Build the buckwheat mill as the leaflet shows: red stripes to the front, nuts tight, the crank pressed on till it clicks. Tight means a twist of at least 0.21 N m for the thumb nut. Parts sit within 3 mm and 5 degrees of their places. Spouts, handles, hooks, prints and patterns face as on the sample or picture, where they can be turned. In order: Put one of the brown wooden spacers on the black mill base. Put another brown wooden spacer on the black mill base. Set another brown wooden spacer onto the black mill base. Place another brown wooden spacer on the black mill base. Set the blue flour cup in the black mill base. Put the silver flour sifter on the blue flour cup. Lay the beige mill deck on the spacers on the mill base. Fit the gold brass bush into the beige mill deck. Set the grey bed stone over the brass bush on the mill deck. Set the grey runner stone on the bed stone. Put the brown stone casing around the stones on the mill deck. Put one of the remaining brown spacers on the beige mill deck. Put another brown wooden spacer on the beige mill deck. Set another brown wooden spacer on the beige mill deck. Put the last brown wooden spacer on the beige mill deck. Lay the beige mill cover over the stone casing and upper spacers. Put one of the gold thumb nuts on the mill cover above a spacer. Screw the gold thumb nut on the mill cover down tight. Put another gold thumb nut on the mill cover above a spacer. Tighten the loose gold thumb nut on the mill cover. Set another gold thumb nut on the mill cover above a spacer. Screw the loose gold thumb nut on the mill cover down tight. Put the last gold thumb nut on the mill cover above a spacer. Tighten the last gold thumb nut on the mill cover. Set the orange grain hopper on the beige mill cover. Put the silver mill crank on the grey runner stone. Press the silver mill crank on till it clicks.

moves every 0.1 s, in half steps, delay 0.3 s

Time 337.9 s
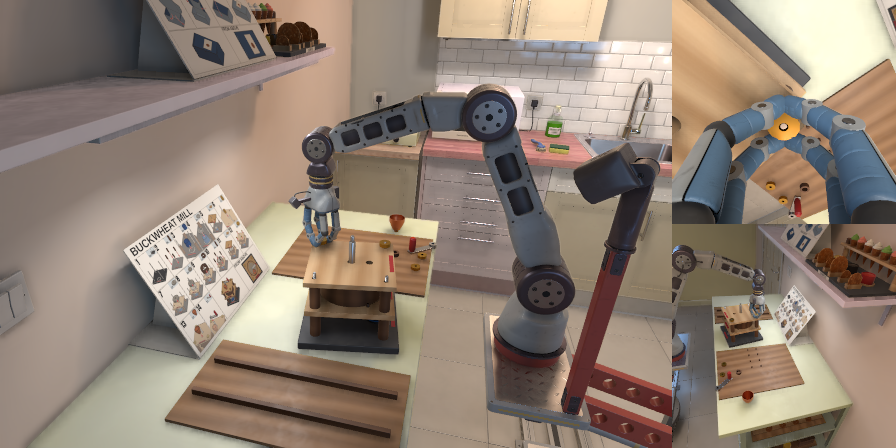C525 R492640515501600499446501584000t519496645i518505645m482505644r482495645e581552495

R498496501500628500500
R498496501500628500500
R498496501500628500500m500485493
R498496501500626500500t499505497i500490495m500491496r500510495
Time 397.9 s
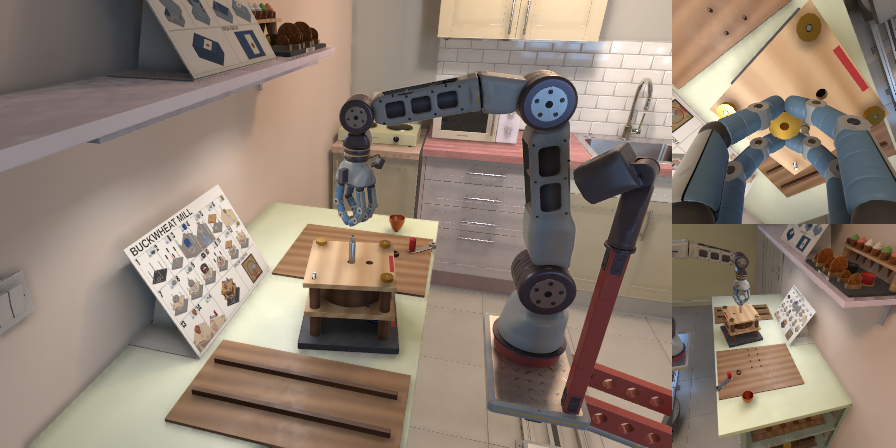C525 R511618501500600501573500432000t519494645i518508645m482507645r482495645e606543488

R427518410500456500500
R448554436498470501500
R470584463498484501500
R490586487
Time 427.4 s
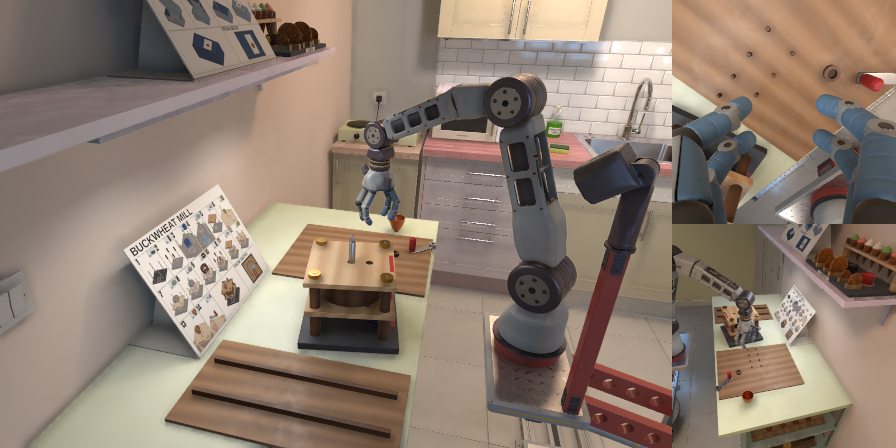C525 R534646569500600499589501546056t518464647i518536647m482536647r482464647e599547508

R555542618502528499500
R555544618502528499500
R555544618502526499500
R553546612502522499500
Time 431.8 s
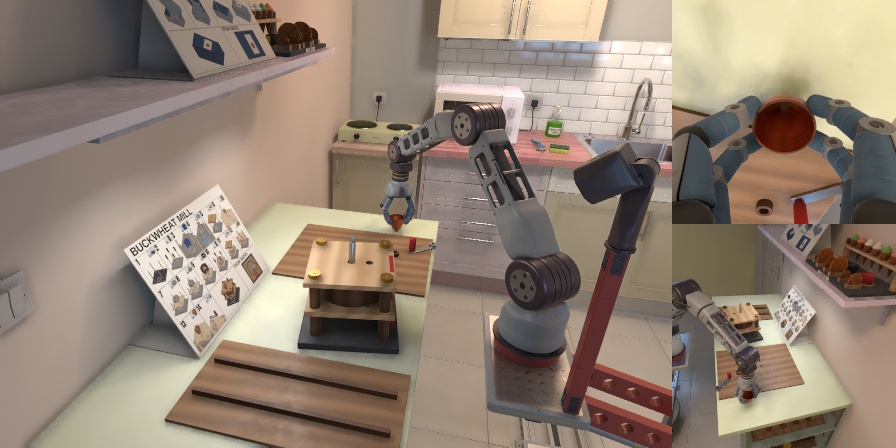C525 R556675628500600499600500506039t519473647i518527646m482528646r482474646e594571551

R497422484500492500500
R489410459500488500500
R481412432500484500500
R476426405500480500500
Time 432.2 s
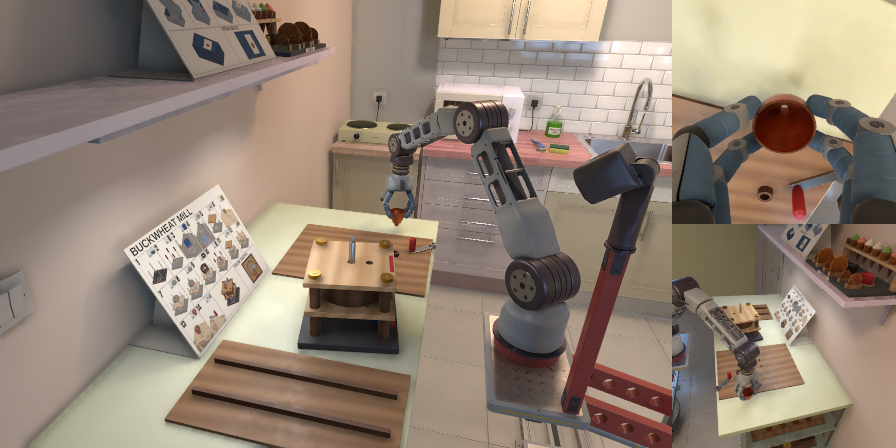C525 R556667627500600500600500508039t519473647i518527646m482528646r482474646e595569549

R472442394500478500500
R472452387500476500500
R472456387498474501500
R472456387498474501500
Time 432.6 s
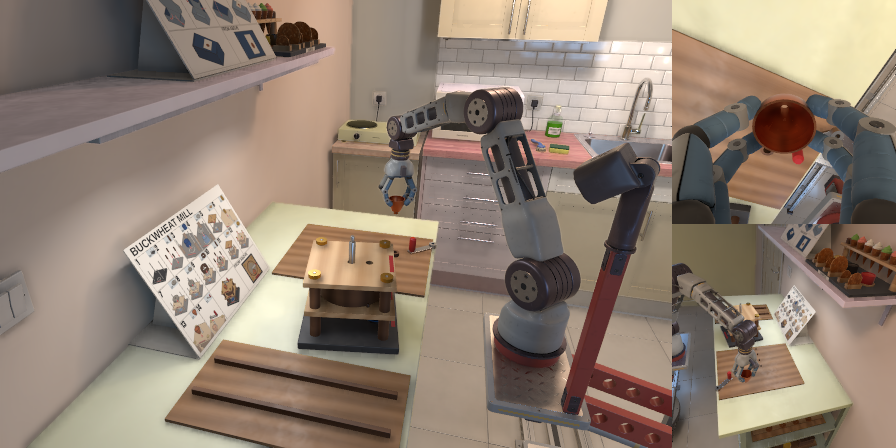C525 R552651612500600500598500520039t519473647i518527646m482528646r482474646e597559536

R469458386498474501500
R469458386500472500500
R471458386499472498500
R471458386497472499500
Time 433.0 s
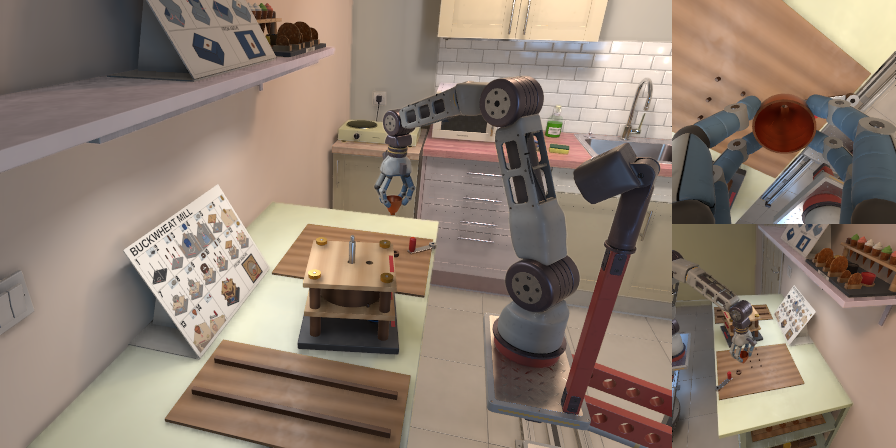C525 R547641589499600500593501537039t519473647i518527646m482528646r482474646e601550519

R471460386498472501500
R471462386498470501500
R470462384498470501500
R468464385498472501500
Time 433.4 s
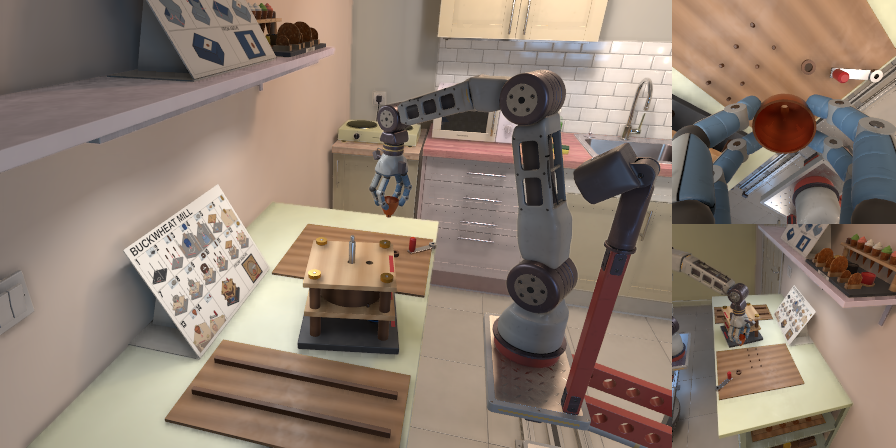C525 R540633565500600500584500555039t519473647i518527646m482528646r482474646e607545504

R470464384500472500500
R470466384500474500500
R470466384497474499500
R468468385497476499500
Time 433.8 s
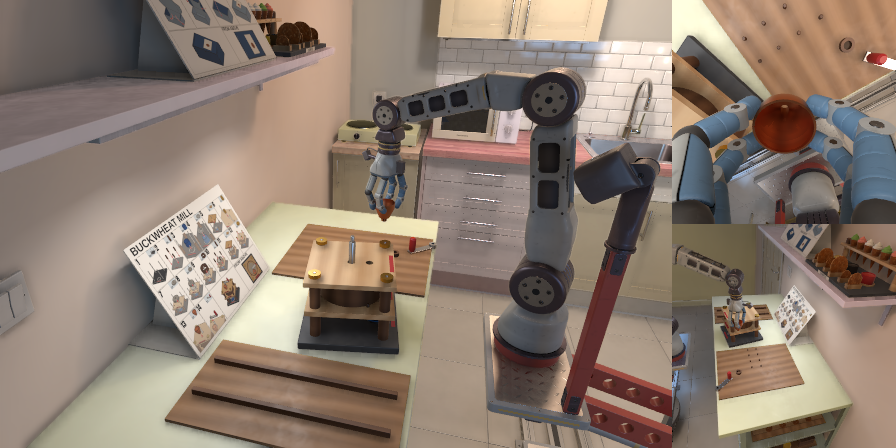C525 R535625541499600500571500571039t519473647i518527646m482528646r482474646e613542493

R468468385498478501500
R469472382498480501500
R468484385498480501500
R472522403498484501500
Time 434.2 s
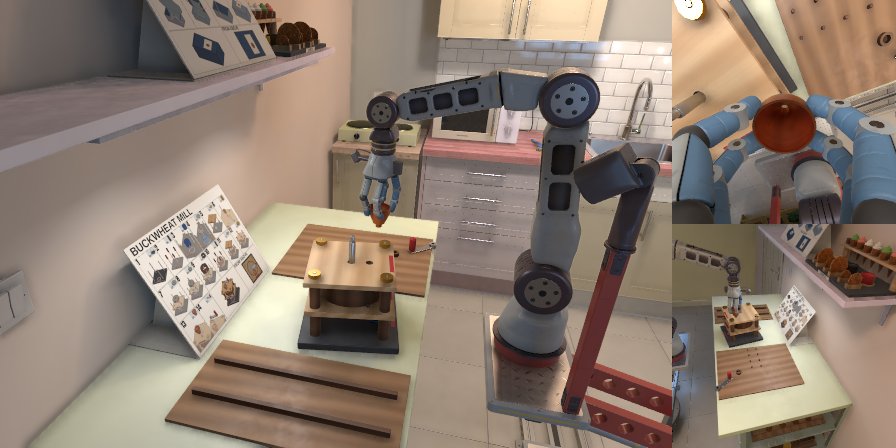C525 R529618517500600501557500582039t519473647i518527646m482528646r482474646e618542488

R480556428498490501500
R488568461
R496556486
R500532500
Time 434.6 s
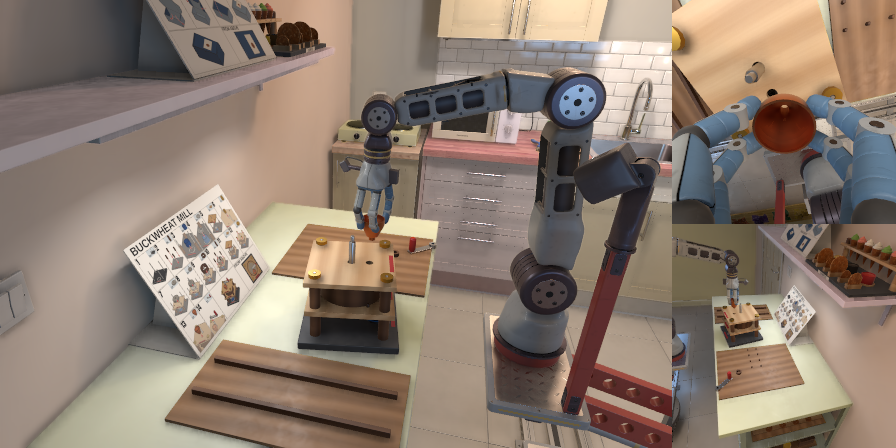C525 R523619496499600500546500589039t519473647i518527646m482528646r482474646e618542486

hold
hold
hold
R498502501
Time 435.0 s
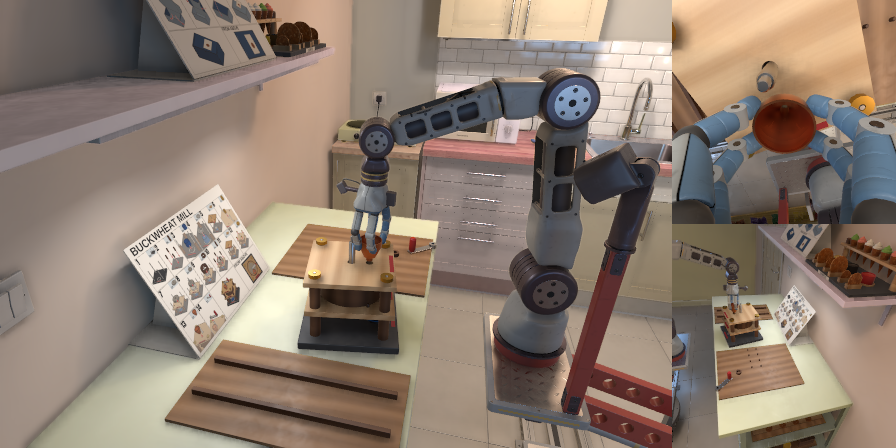C525 R522628492499600500545500589039t519473647i518527646m482528646r482474646e615542486

R498506501
R501510502
R501510502
R500512500
R500512500i501483495m501483495r501516495
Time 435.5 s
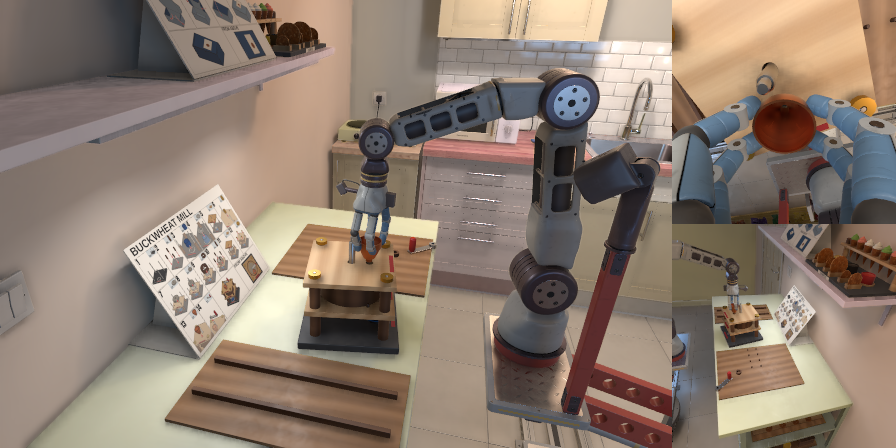C525 R522629492499600500545501589039t519473647i518527646m482528646r482474646e614542486

R500512500i501483495m501483495r501516495
R500510500i501483495m501483495r501516495
R500508500i501483495m501483495r501515495
R500504500i501483495m501483495r501515495
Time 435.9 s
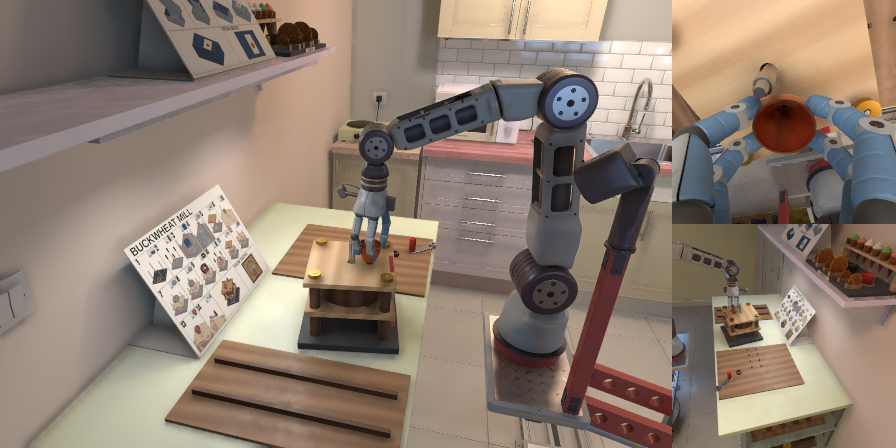C525 R522632493499600500545501589039t519473647i518527646m482528646r482474646e614542486

Ri501483495m501483495r501515495
Ri501483496m501483496r501515496
Ri501483495m501483495r501515496
R500500500t500506498i501491498m501491498r501508498
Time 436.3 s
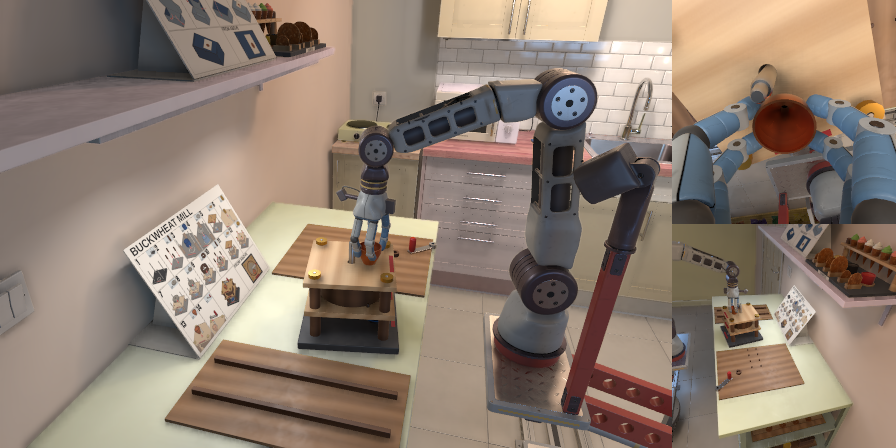C525 R522633493499600500545501589039t519473647i518528647m482528646r482474646e613542486

R500502500t500499500i500499500m500499500r500501500
Ri500501500m500501500r500499500
R500500500
Rt500499500i500501500m500501500r500499500
R500498500m500501500
Rt500495500i500505500m500505500r500495500
Rt500493500i500508500m500507500r500492500
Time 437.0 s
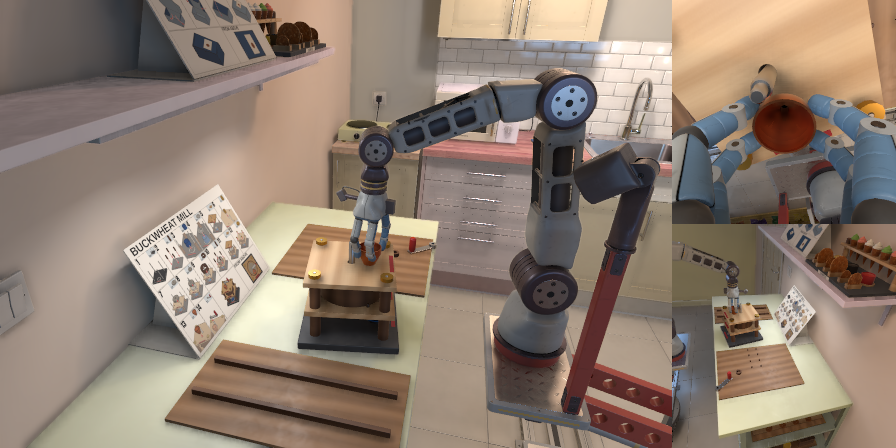C525 R522633493499600500545501589043t519471647i518529647m482529647r482472646e613542486

Rt500495500i500506500m500505500r500494500
Ri500502500m500502500
R500490500
R500468500
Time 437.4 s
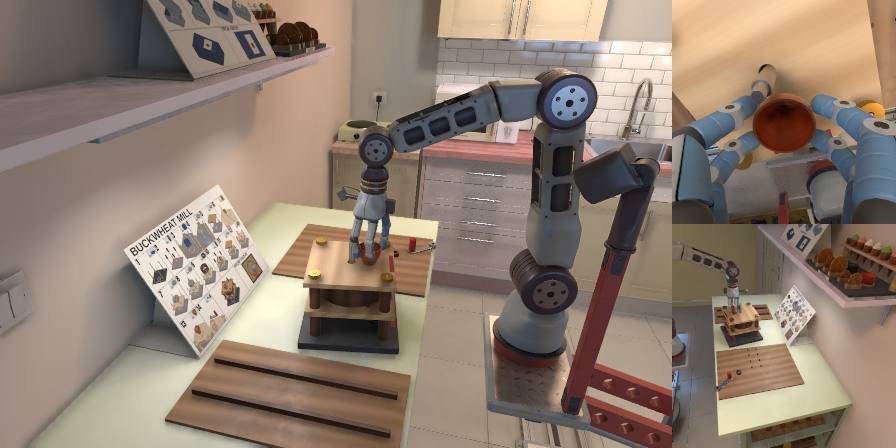C525 R522633493499600500545501589051t519467647i518533647m482533647r482468646e613542486

R503438505500502500500t500504500i500496500m500497500r500503500
R507412514500508500500t500507500i500493500m500493500r500507500
R519424542497516499500t500510500i500490500m500490500r500510500
R536466576496524500500t500506500i500495500m500495500r500505500
